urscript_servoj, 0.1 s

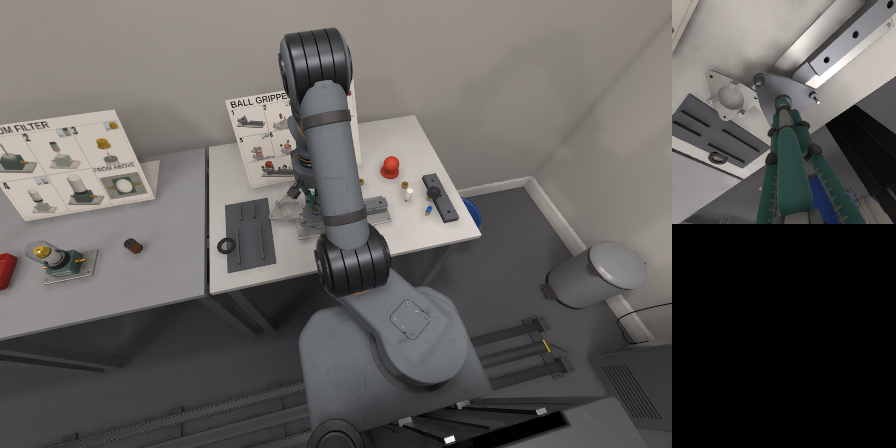R joints -32 29 38 119 -7 26 -3, 525 93 110, 1 -1 -100, 0 -100 1, 17. Torso joints 825. Camera 6 153 843, 51 -12 -85, -23 -97 0
servoj([-0.5505, 0.5108, 0.6643, 2.0796, -0.1290, 0.4455, -0.0549])
rq_move(222)
set_torso([0.825])

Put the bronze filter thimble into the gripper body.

servoj([-0.5516, 0.5127, 0.6796, 2.0787, -0.1245, 0.4296, -0.0514])
rq_move(230)
